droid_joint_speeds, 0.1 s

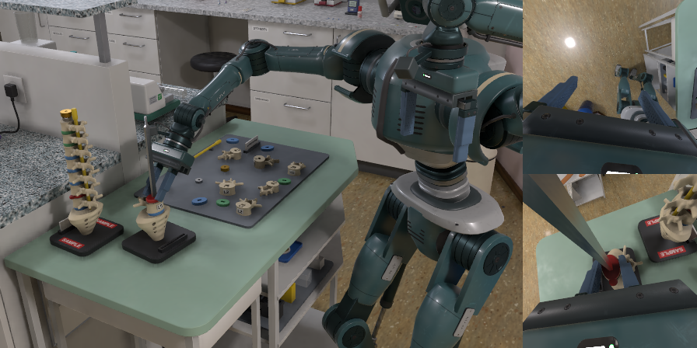R joints 84 62 -100 92 -102 33 11, 595 -301 945, 61 28 -74, 43 -90 1, 32. L joints -2 124 32 107 -47 103 -147, 322 335 1261, 0 0 -100, 0 -100 0, 110. Torso joints 427. Base. Camera 954 999 1639, -40 -80 -44, -89 46 -2

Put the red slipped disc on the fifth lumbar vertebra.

[-0.01, 0.00, 0.00, 0.00, 0.00, -0.01, 0.00, 0.74, 0.00, 0.00, 0.00, 0.00, 0.00, 0.00, 0.00, 0.00, -0.001, 0.000, 0.000, 0.00]
